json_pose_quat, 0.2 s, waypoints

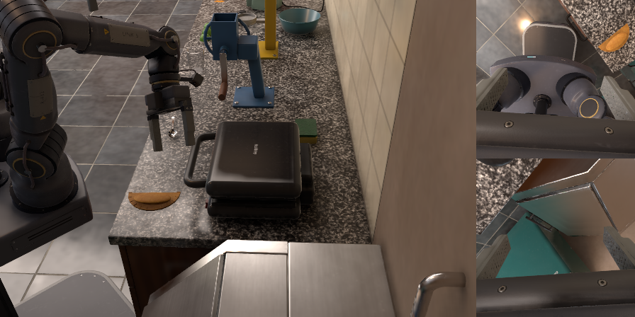R 293 -405 231, -31 -51 -80, 20 -86 48, 110. L 308 -35 463, 0 0 -100, 0 -100 0, 110. Camera -171 -1198 844, 51 63 -59, 76 -65 -3
{"right": {"position": [0.293, -0.405, 0.231], "rotation": [0.261, 0.947, 0.055, -0.176], "gripper": 0.110}, "left": {"position": [0.308, -0.035, 0.463], "rotation": [0.001, -1.000, 0.000, 0.001], "gripper": 0.110}}

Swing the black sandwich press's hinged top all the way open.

{"right": {"position": [0.319, -0.393, 0.194], "rotation": [0.361, 0.917, 0.126, -0.110]}, "left": {"rotation": [0.000, -1.000, 0.000, 0.000]}}
